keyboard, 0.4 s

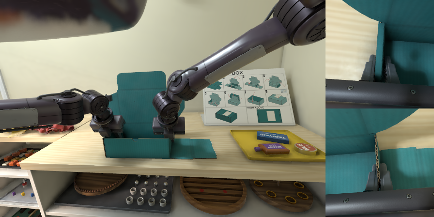R 18 280 562, 6 82 57, 99 0 -11, 2. L -204 270 578, 7 84 54, 99 0 -12, 15. Base. Camera 304, -1 26 97, 100 5 0

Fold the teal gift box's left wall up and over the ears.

R> x2 L> d1 r1 w1 x11
